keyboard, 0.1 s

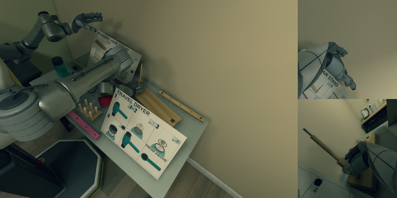R 19 753 716, 63 20 75, 77 -5 -64, 17, tips 16 33 134, 26 67 135, 7 65 134, -11 46 60. L -239 430 851, 100 -3 -7, -6 13 -99, 104, tips 9 10 133, 25 -112 135, 7 -113 135, -11 -113 131. Base. Camera 861, 9 78 62, 99 -11 0

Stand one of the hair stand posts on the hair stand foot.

R> x6 thumb 4 -20 6 index 0 8 2 middle 1 11 5
